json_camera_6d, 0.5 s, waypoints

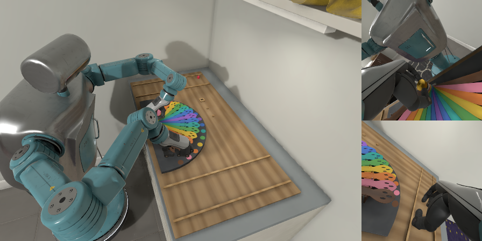R -10 133 743, -1 75 67, 100 -3 5, 13, tips 17 27 107, 17 67 108, 6 43 74. L -121 4 954, -1 75 67, 88 -31 36, 12, tips 18 -28 107, 18 -66 108, 7 -44 63. Base. Camera 719, 1 -74 -67
{"right": {"position": [-0.010, 0.133, 0.743], "rotation": [-0.057, -0.665, 0.744, 0.998, -0.030, 0.049], "gripper": 0.013, "thumb": [0.017, 0.027, 0.107], "index": [0.017, 0.067, 0.108], "middle": [0.006, 0.043, 0.074]}, "left": {"position": [-0.121, 0.004, 0.954], "rotation": [-0.480, -0.588, 0.651, 0.877, -0.312, 0.365], "gripper": 0.012, "thumb": [0.018, -0.028, 0.107], "index": [0.018, -0.066, 0.108], "middle": [0.007, -0.044, 0.063]}, "base": [0.000, 0.000, 0.000]}

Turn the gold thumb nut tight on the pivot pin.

{"right": {"position": [-0.011, 0.133, 0.743], "rotation": [-0.067, -0.665, 0.743, 0.998, -0.037, 0.057], "gripper": 0.013, "thumb": [0.017, 0.027, 0.107], "index": [0.017, 0.067, 0.108], "middle": [0.006, 0.044, 0.074]}, "left": {"position": [-0.119, 0.003, 0.957], "rotation": [-0.994, -0.078, 0.080, 0.111, -0.666, 0.738], "gripper": 0.021, "thumb": [0.016, -0.022, 0.107], "index": [0.017, -0.072, 0.108], "middle": [0.007, -0.044, 0.069]}, "base": [0.000, 0.000, 0.000]}
